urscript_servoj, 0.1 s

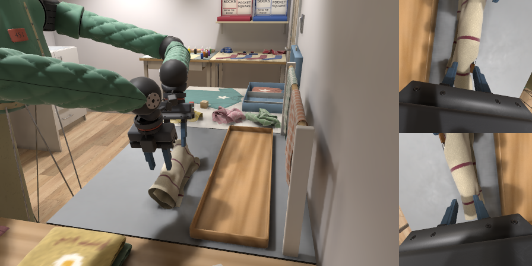R joints 94 65 -114 116 -93 57 -34, 680 -323 95, 9 23 -97, 99 -10 7, 36. L joints 72 18 -87 100 -108 76 -14, 695 -175 95, 4 -25 -97, -99 10 -7, 36. Torso joints 715. Base. Camera 875 -1063 494, -11 92 -38, 99 12 -1
servoj([1.6397, 1.1301, -1.9817, 2.0249, -1.6289, 1.0011, -0.5983]) # right
rq_move(171) # right
servoj([1.2591, 0.3064, -1.5117, 1.7510, -1.8875, 1.3239, -0.2423]) # left
rq_move(171) # left
set_torso([0.715])
set_base([0.000, 0.000, 0.0000])

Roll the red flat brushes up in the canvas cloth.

servoj([1.6415, 1.1406, -1.9714, 1.9944, -1.5995, 1.0114, -0.6473]) # right
rq_move(185) # right
servoj([1.2668, 0.2738, -1.5065, 1.7071, -1.8771, 1.3277, -0.2550]) # left
rq_move(182) # left
